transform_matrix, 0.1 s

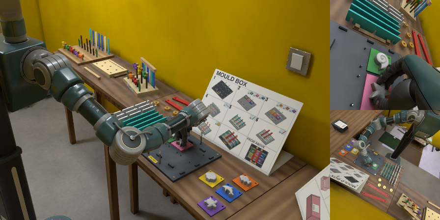R 444 -429 38, 2 -1 -100, 55 83 0, 19, tips 16 21 125, 25 56 126, 7 54 126, -10 42 56, -22 42 51. Base. Camera -521 -1031 833, 71 50 -50, 59 -81 2
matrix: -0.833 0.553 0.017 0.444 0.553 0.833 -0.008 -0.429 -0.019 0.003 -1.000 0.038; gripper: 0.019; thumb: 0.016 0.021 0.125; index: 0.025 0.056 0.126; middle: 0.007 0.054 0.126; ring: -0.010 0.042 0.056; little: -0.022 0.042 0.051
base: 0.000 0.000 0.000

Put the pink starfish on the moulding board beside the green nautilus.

matrix: -0.832 0.555 0.016 0.446 0.555 0.832 -0.007 -0.429 -0.017 0.003 -1.000 0.036; gripper: 0.004; thumb: 0.018 0.042 0.120; index: 0.022 0.047 0.122; middle: 0.006 0.044 0.121
